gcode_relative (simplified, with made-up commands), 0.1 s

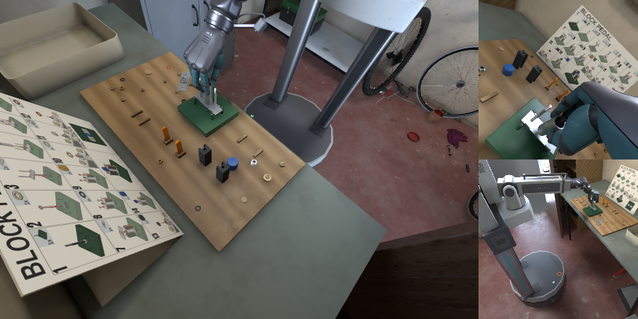R 642 -133 919, 0 0 -100, 100 0 0, 14, tips 15 32 122, 23 61 122, 6 60 123, -8 28 64, -17 31 56. Base. Camera 989 154 1325, -46 -21 -86, -57 82 11

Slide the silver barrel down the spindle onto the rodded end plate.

G91 G1 X0.0 Y0.5 Z-0.6 A0.0 B0.0 C0.0 S0.4
